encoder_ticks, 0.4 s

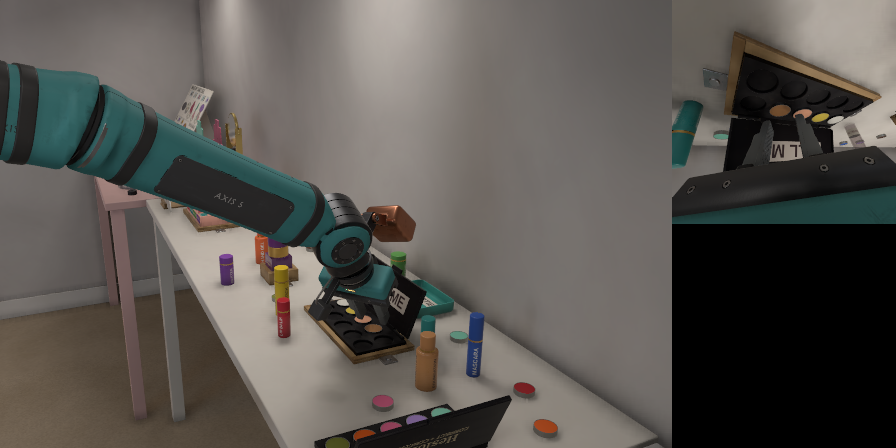R joints 5 3 116 27 32 -44, 756 -13 44, 54 19 -82, -32 95 0, 32. Camera 79 -654 492, 65 70 -30, 73 -68 0
2110,2077,3369,2354,2408,1551,32

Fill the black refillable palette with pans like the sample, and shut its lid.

2052,2084,3272,2299,2481,1624,46
